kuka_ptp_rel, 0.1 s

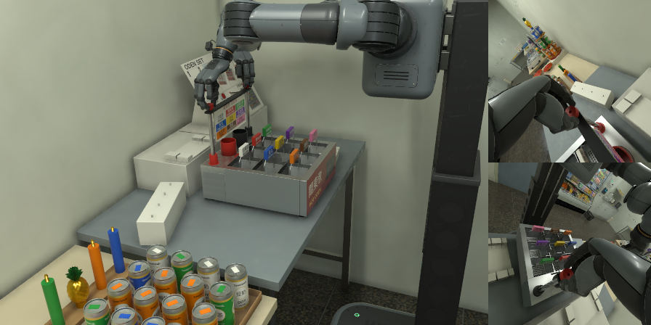R joints 67 49 -53 67 115 -102 -98, 590 -206 331, 0 1 -100, -67 74 1, 21, tips 17 27 124, 25 64 125, 6 63 125, -13 40 67. L joints 90 32 -90 89 76 -106 150, 599 63 330, 0 0 -100, -23 -97 0, 21, tips 16 -27 124, 25 -64 125, 6 -64 125, -13 -40 67. Torso joints 786. Base. Camera -81 1285 741, 39 -83 -40, -91 -40 -5

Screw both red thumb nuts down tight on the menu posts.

R: PTP_REL {A1 0.08, A2 -0.17, A3 0.00, A4 -0.30, A5 -0.10, A6 -0.22, A7 -0.32}
R: GRIP(5.7)
R: SET_thumb({thumb_x 1.2, thumb_y 7.6, thumb_z -3.9})
R: SET_index({index_x -0.2, index_y -2.9, index_z -1.7})
R: SET_middle({middle_x 0.0, middle_y -2.5, middle_z -1.8})
R: SET_ring({ring_x 0.1, ring_y 0.0, ring_z -2.1})
L: PTP_REL {A1 0.00, A2 -0.07, A3 -0.02, A4 -0.13, A5 0.00, A6 0.02, A7 -0.06}
L: GRIP(5.7)
L: SET_thumb({thumb_x 1.4, thumb_y -12.1, thumb_z -4.2})
L: SET_index({index_x -0.7, index_y 5.8, index_z -1.7})
L: SET_middle({middle_x 0.0, middle_y 5.9, middle_z -1.8})
L: SET_ring({ring_x 0.0, ring_y 0.0, ring_z -1.5})
